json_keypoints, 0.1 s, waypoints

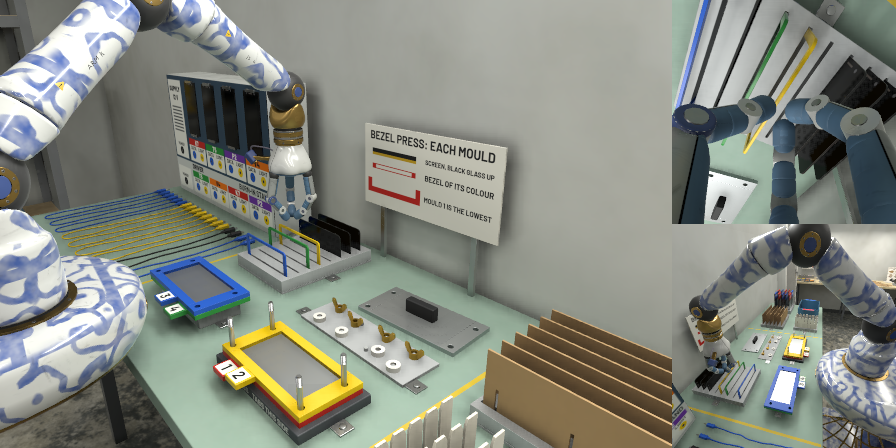R 576 174 113, 0 0 -100, 100 8 0, 8, tips 0 -16 145, 9 5 144, -9 5 144. Base. Camera 96 -732 473, 51 78 -35, 83 -55 -2
{"arm": {"points": [576.7, 174.1, 233.3, 562.2, 173.0, 113.3, 590.5, 175.4, 113.2], "thumb": [0.0, -15.6, 144.8], "index": [8.8, 5.0, 143.8], "middle": [-9.4, 5.4, 143.8]}, "base": [0.0, 0.0, 0.000]}

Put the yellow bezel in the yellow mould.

{"arm": {"points": [575.9, 173.3, 233.7, 561.0, 172.4, 113.7, 591.0, 175.0, 113.7], "thumb": [0.0, -15.3, 144.6], "index": [7.6, 4.5, 143.4], "middle": [-7.7, 4.4, 143.3]}, "base": [0.7, 0.5, 0.000]}
